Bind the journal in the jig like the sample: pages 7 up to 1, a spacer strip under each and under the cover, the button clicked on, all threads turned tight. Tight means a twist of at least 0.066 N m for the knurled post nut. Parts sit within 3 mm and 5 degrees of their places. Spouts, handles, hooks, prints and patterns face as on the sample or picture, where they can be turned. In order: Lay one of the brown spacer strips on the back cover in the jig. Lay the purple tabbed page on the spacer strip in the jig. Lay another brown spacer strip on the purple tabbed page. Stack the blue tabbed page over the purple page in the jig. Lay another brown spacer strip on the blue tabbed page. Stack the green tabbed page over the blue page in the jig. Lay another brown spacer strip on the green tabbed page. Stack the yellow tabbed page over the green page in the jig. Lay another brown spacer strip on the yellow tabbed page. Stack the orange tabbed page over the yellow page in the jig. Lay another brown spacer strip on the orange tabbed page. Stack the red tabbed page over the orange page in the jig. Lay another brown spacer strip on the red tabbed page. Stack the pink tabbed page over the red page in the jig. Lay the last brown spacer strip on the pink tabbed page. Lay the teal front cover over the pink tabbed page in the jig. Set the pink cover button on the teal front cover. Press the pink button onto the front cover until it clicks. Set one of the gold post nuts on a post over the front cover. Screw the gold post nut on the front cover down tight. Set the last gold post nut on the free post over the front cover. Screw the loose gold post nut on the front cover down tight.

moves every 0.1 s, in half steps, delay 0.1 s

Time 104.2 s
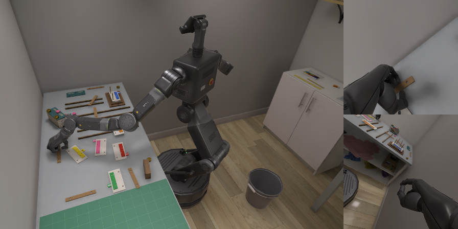C536 R536704696500600500402500479000t533578594i529610621m506540564r490538558l478538554e621684670 L352741479498600500592502538013t517473606i517433608m506457574r490460566l479460560e454686486

L500512500
hold
hold
Lt500501501
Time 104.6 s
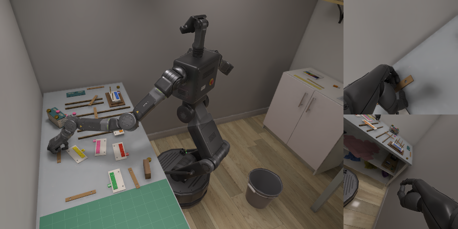C536 R537704696500600500402500479000t533578594i529610621m506540564r490538558l478538554e621684670 L352742479498600500592502538013t517473606i517433607m506457574r490460566l479460560e454686486

Lt500495501i500504501
hold
L502512501i501505500
L502512501i501505500
Lt501499500i501505500
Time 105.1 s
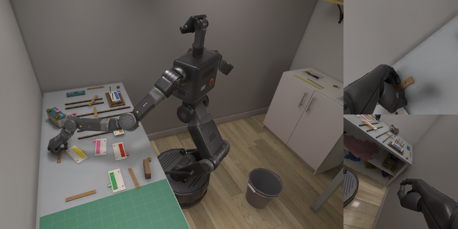C536 R537704696500600500402500479000t533578594i529610621m506540564r490538558l478538554e621684670 L352742479498600500592502538006t517468606i518437607m506457574r490460566l479460560e454687486

Lt501503500i500501500
Lt501501499i500501499m500500498r500500498l500500498
Lm500500497r500500497
L502506501t501499500i500502500m500500497r500500497l500500497
